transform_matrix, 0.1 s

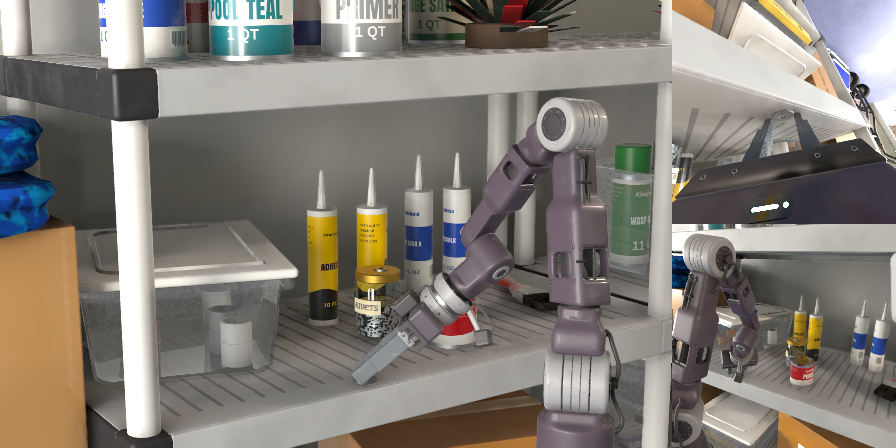R 381 208 17, 31 66 -68, -91 43 0, 36. Camera -1155 698 563, 94 -27 -20, -28 -96 -1
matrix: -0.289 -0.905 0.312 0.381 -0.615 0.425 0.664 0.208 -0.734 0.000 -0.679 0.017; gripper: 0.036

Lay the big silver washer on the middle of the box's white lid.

matrix: -0.292 -0.904 0.312 0.383 -0.619 0.427 0.659 0.208 -0.729 0.000 -0.684 0.014; gripper: 0.000
